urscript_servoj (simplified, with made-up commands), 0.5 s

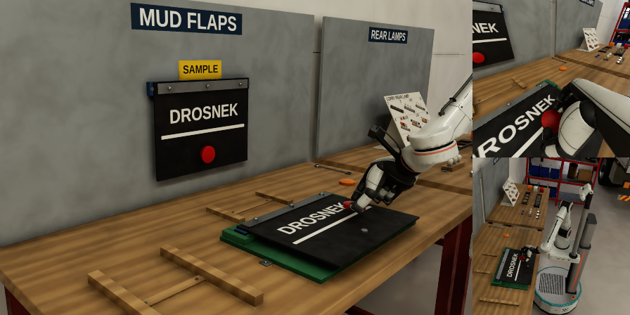R joints -66 11 126 -78 74 157, 434 332 76, 50 25 -83, 45 -89 1, 29, tips 23 32 158, 23 102 159, 9 64 90, -15 61 80, -32 59 73. Torso joints 508. Base. Camera -100 1319 460, 68 -70 -23, -71 -70 1
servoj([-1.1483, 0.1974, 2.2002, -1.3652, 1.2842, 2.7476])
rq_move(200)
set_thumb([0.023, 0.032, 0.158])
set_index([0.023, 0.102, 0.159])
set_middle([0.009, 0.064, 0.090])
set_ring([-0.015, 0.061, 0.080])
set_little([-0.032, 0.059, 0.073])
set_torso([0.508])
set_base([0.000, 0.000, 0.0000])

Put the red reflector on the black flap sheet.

servoj([-1.3131, 0.2803, 2.1144, -1.3105, 1.3675, 2.7691])
rq_move(228)
set_thumb([0.023, 0.043, 0.156])
set_index([0.025, 0.090, 0.154])
set_ring([-0.015, 0.062, 0.080])
set_little([-0.031, 0.059, 0.073])
